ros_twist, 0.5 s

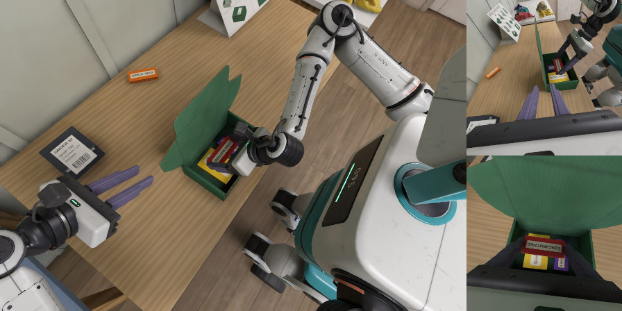R 437 14 109, 58 -1 -82, -1 -100 0, 107. L 522 225 240, -1 -76 -64, -100 1 0, 30. Base. Camera 299 260 743, 15 -37 -92, -82 -56 9

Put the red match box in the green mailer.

right_twist: {linear: {x: -0.001, y: 0.004, z: -0.118}, angular: {x: 0.00, y: 0.00, z: 0.03}}
right_gripper: {position: 0.101}
left_twist: {linear: {x: 0.000, y: 0.000, z: 0.000}, angular: {x: 0.00, y: 0.00, z: 0.00}}
left_gripper: {position: 0.030}
cmd_vel: {linear: {x: 0.000, y: 0.000}, angular: {z: 0.000}}
